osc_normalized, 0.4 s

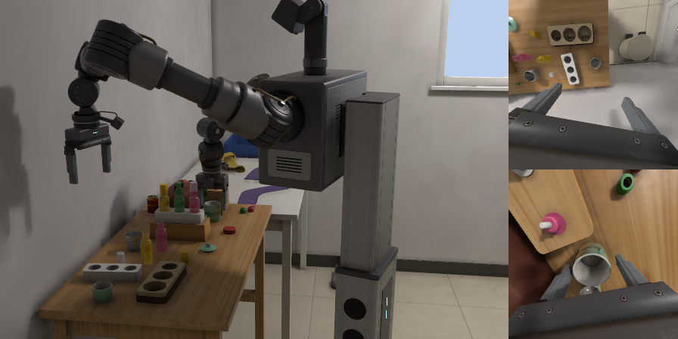R 539 -269 55, -1 0 -100, -98 -17 1, 79. L 501 386 344, 0 0 -100, 0 100 0, 110. Camera -518 1481 733, 44 -86 -26, -89 -45 0

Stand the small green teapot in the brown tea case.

[-0.001, -0.005, -0.001, 0.000, 0.000, 0.000, 0.07, 0.000, 0.000, 0.000, 0.000, 0.000, 0.000, -1.00]
